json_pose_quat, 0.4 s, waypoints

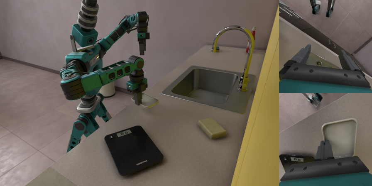R 413 -284 1015, 0 0 -100, 65 76 0, 3. L 395 110 1168, 0 0 -100, 0 100 0, 94. Camera 559 -1098 1508, -15 87 -47, 99 14 -5
{"right": {"position": [0.413, -0.284, 1.015], "rotation": [0.001, 0.346, 0.938, 0.001], "gripper": 0.003}, "left": {"position": [0.395, 0.110, 1.168], "rotation": [0.000, 0.000, -1.000, 0.001], "gripper": 0.094}}

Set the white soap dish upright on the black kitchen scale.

{"right": {"position": [0.402, -0.437, 1.016], "rotation": [0.002, 0.424, 0.906, -0.001], "gripper": 0.000}}
